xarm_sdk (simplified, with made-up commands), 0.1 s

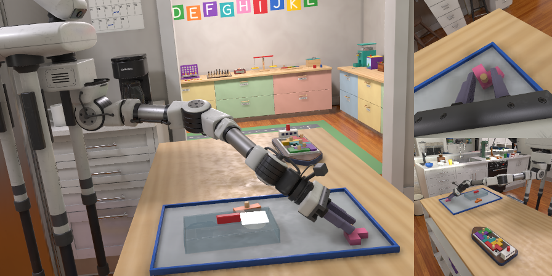R 935 -467 39, 75 -31 -58, -38 -93 1, 30. Base. Camera 639 -1359 525, -2 97 -26, 100 0 -9
arm.set_servo_cartesian([935.3, -466.8, 39.5, 179.4, -54.4, -21.5])
arm.set_gripper_position(235)
base.move(0.0, 0.0, 0.0)

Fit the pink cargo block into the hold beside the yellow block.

arm.set_servo_cartesian([935.3, -467.0, 39.8, 179.4, -54.4, -21.5])
arm.set_gripper_position(3)
base.move(-0.1, -0.1, 0.0)
